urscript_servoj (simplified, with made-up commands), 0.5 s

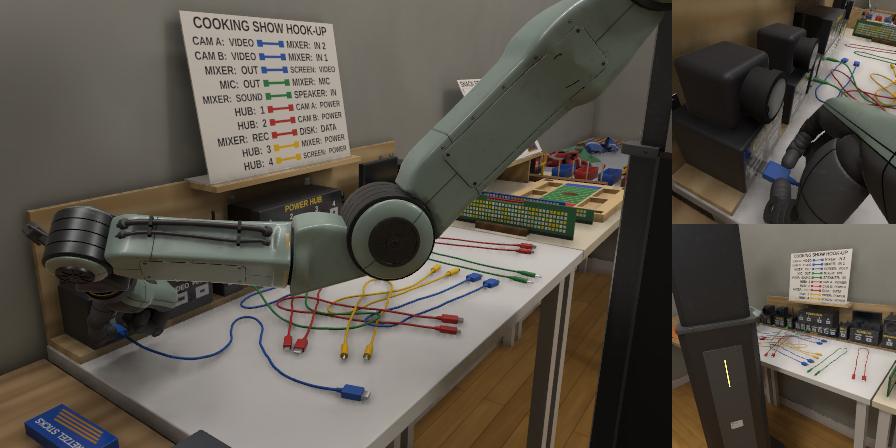R joints 14 38 58 -44 -99 132, 664 -317 41, 29 -36 -89, -79 -61 -1, 6, tips 24 38 129, 24 71 131, 8 54 76, -13 52 67. Torso joints 643. Base. Camera 624 500 426, -33 -90 -27, -94 35 -1
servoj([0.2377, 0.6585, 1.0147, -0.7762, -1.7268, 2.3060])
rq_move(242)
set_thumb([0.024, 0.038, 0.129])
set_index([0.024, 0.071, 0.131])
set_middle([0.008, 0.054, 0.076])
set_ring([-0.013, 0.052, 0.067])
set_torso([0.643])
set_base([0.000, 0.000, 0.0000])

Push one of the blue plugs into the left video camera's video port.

servoj([0.2592, 0.7084, 0.9248, -0.7684, -1.6745, 2.3188])
rq_move(255)
set_thumb([0.027, 0.061, 0.117])
set_index([0.030, 0.049, 0.114])
set_base([0.000, 0.000, 0.0008])
